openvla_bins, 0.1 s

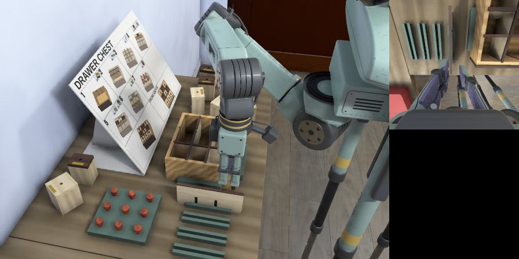R 77 95 807, 0 76 65, 20 -64 74, 22. Base. Camera 720, 0 -76 -65

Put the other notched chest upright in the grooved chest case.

128 132 131 128 128 128 40 128 128 128
